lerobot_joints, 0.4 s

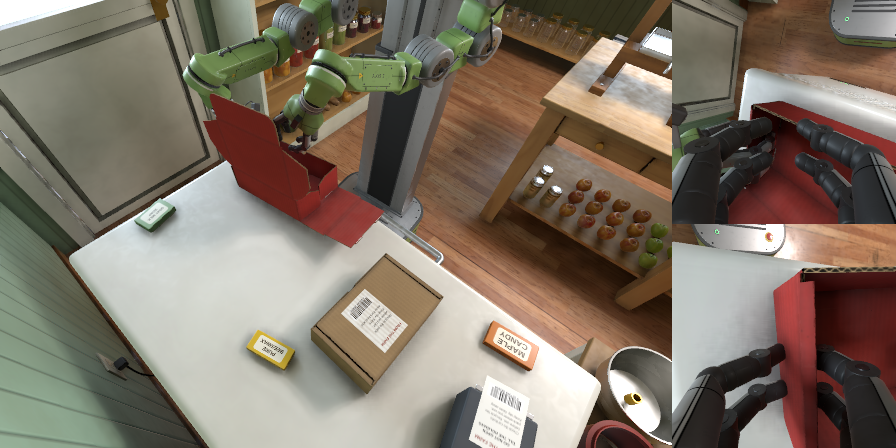R joints 2 7 66 23 68 -125 -42, 558 -114 921, -8 40 -91, 6 92 39, 2, tips 18 -4 142, 18 14 144, -18 15 143, -18 -4 140. L joints -16 -16 91 33 68 -122 -17, 495 -37 1010, 1 -46 -89, -14 88 -46, 22, tips 18 19 147, 18 -19 146, -18 -19 147, -18 19 146. Torso joints 752. Base. Camera 1011 469 1623, -49 -32 -81, -61 79 5
{"right_j1.pos": 1.8, "right_j2.pos": 7.1, "right_j3.pos": 66.0, "right_j4.pos": 22.5, "right_j5.pos": 67.8, "right_j6.pos": -125.3, "right_j7.pos": -41.8, "right_grip.pos": 2, "right_thumb_x.pos": 18.4, "right_thumb_y.pos": -4.0, "right_thumb_z.pos": 142.0, "right_index_x.pos": 18.4, "right_index_y.pos": 14.2, "right_index_z.pos": 144.3, "right_middle_x.pos": -18.4, "right_middle_y.pos": 15.5, "right_middle_z.pos": 142.8, "right_ring_x.pos": -18.4, "right_ring_y.pos": -3.6, "right_ring_z.pos": 140.1, "left_j1.pos": -16.1, "left_j2.pos": -15.6, "left_j3.pos": 91.3, "left_j4.pos": 32.7, "left_j5.pos": 68.4, "left_j6.pos": -121.9, "left_j7.pos": -17.4, "left_grip.pos": 17, "left_thumb_x.pos": 18.0, "left_thumb_y.pos": 18.9, "left_thumb_z.pos": 146.8, "left_index_x.pos": 18.4, "left_index_y.pos": -18.8, "left_index_z.pos": 146.3, "left_middle_x.pos": -18.4, "left_middle_y.pos": -18.9, "left_middle_z.pos": 146.6, "left_ring_x.pos": -18.4, "left_ring_y.pos": 18.9, "left_ring_z.pos": 146.2, "t1.pos": 752.4, "forward.pos": 0.0, "left.pos": 0.0, "turn_left.pos": 0.0}

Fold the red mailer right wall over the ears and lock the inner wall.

{"right_j1.pos": 1.6, "right_j2.pos": 8.2, "right_j3.pos": 64.0, "right_j4.pos": 21.4, "right_j5.pos": 67.6, "right_j6.pos": -125.0, "right_j7.pos": -41.9, "right_grip.pos": 0, "right_thumb_x.pos": 18.5, "right_thumb_y.pos": 18.9, "right_thumb_z.pos": 126.3, "right_index_x.pos": 18.4, "right_index_y.pos": -24.5, "right_index_z.pos": 116.9, "right_middle_x.pos": -18.4, "right_middle_y.pos": -23.4, "right_middle_z.pos": 118.5, "right_ring_x.pos": -18.4, "right_ring_y.pos": 30.3, "right_ring_z.pos": 116.2, "left_j1.pos": -19.0, "left_j2.pos": -19.9, "left_j3.pos": 88.6, "left_j4.pos": 37.1, "left_j5.pos": 70.8, "left_j6.pos": -109.9, "left_j7.pos": -19.3, "left_grip.pos": 17, "left_thumb_x.pos": 18.0, "left_thumb_y.pos": 19.5, "left_thumb_z.pos": 146.2, "left_index_x.pos": 18.4, "left_index_y.pos": -18.9, "left_index_z.pos": 146.2, "left_middle_x.pos": -18.4, "left_middle_y.pos": -18.8, "left_middle_z.pos": 146.7, "left_ring_x.pos": -18.4, "left_ring_y.pos": 18.8, "left_ring_z.pos": 146.2, "t1.pos": 751.8, "forward.pos": 0.1, "left.pos": 0.1, "turn_left.pos": 0.0}
